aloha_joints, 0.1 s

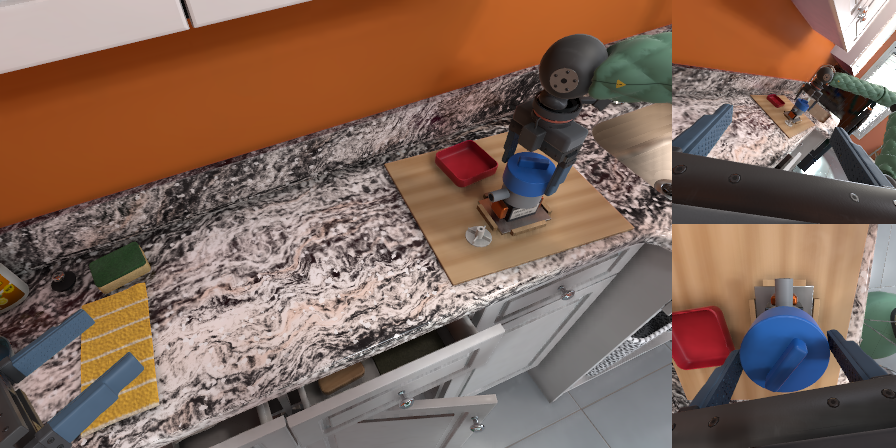R joints 22 129 -25 118 -57 75 115, 474 -642 1033, 0 0 -100, -96 29 0, 93. L joints 56 24 -15 123 -84 68 15, 625 39 1214, 10 -99 -7, -93 -12 34, 110. Torso joints 486. Camera 331 -14 1584, 46 -43 -77, -73 -68 -6
[0.974, 0.417, -0.268, 2.148, -1.458, 1.191, 0.259, 1.00, 0.386, 2.248, -0.444, 2.063, -0.999, 1.315, 2.000, 0.85, 0.486]

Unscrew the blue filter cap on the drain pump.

[0.975, 0.417, -0.268, 2.148, -1.458, 1.191, 0.260, 1.00, 0.323, 2.336, -0.462, 2.063, -0.925, 1.230, 2.417, 0.85, 0.485]
